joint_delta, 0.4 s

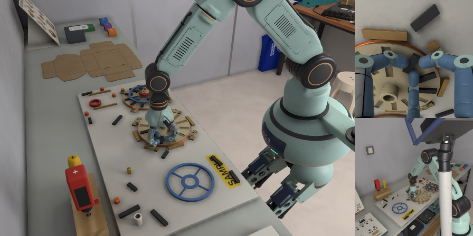R joints 8 30 103 3 37 11, 467 -70 25, 0 0 -100, 94 -35 0, 19, tips 0 -18 132, 15 9 132, -15 8 132. Torso joints 224. Base. Camera 644 650 678, -25 -76 -60, -95 32 0

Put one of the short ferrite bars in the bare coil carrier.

R504501497501502530497t500501499i499500499m501499499 B500500500
